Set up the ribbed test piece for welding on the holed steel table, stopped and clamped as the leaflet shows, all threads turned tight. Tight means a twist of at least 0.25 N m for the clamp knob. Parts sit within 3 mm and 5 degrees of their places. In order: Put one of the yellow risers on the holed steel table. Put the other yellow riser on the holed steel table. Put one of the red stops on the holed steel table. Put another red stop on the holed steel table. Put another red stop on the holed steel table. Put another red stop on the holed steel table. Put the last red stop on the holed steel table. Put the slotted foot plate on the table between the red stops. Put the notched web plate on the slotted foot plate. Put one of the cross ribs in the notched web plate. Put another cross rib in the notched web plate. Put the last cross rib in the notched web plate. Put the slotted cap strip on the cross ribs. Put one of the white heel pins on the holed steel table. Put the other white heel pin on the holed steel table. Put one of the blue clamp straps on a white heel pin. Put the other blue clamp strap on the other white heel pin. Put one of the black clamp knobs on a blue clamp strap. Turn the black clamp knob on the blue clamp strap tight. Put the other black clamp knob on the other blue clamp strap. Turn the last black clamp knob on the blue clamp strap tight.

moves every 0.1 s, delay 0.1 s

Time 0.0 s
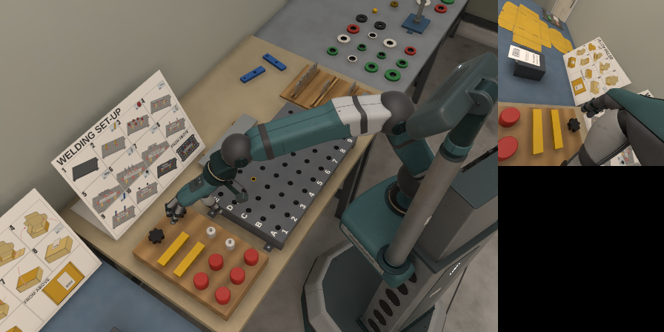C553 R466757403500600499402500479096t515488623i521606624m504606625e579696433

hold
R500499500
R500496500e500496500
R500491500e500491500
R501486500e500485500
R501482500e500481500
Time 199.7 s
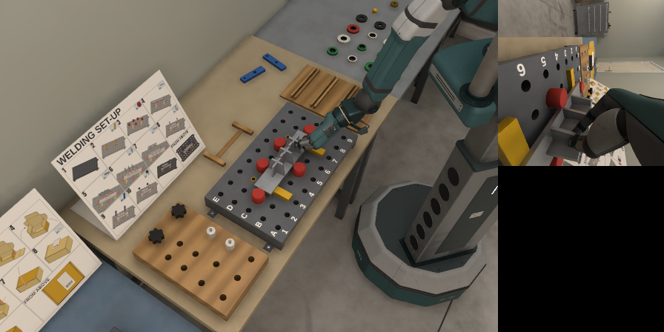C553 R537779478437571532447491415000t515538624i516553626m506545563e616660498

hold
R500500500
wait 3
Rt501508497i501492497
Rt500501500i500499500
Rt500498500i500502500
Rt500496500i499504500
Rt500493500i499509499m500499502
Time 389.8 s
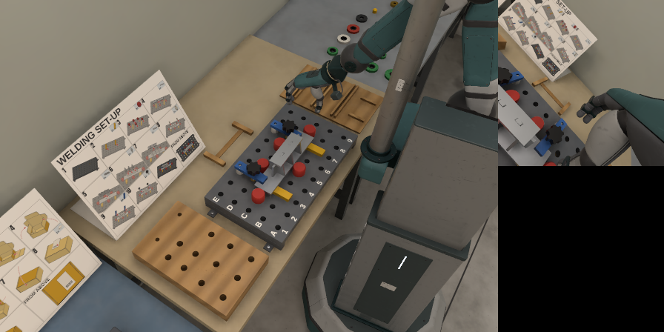C553 R539753495500600500411500546070t515505624i524589625m507589625e614630460

hold
hold
hold
hold
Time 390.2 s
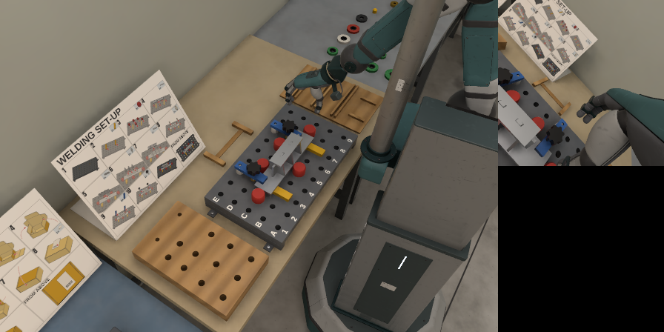C553 R539753494500600500411500546070t515505624i524589625m507589625e614630460

hold
hold
hold
hold
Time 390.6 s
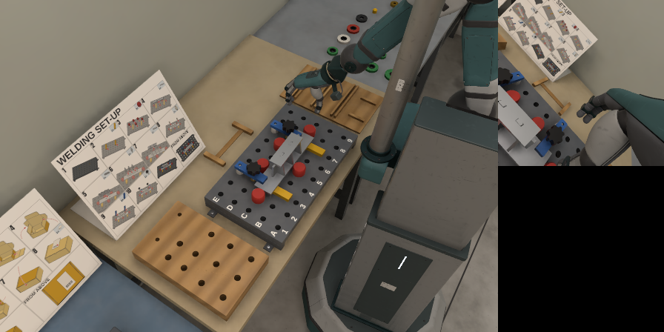C553 R539753494500600500411500546070t515505624i524589625m507589625e614630460

hold
hold
hold
hold
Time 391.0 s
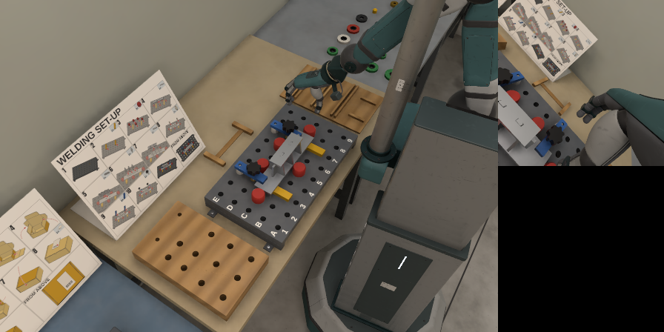C553 R539753494500600500411500546070t515505624i524589625m507589625e614630460

done
